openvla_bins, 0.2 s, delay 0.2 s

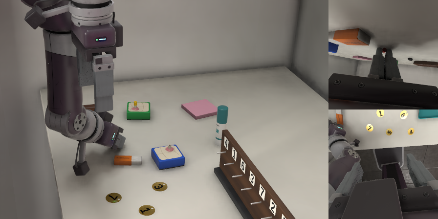R -116 -32 917, -2 89 46, 38 43 -82, 94. L -109 72 1263, 37 26 89, -87 -24 43, 7. Camera 667, 2 -89 -46

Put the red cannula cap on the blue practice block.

128 128 128 128 128 128 255 129 120 124 98 126 103 16
